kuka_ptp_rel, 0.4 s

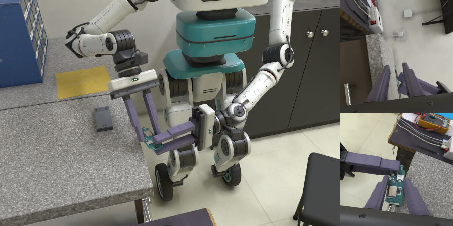R joints -11 54 12 129 -127 76 11, 441 -346 49, 55 14 -82, 26 -97 0, 38. L joints 38 -12 -67 49 -27 22 -34, 476 -327 36, 25 -97 0, 0 0 100, 30. Torso joints 342. Camera 1064 -457 581, -78 21 -59, 27 96 -1

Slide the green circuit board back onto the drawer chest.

R: PTP_REL {A1 -0.23, A2 0.01, A3 0.29, A4 -0.06, A5 0.14, A6 -0.07, A7 -0.19}
R: GRIP(34.4)
L: PTP_REL {A1 -1.44, A2 7.67, A3 -1.94, A4 10.73, A5 -0.18, A6 -2.99, A7 2.57}
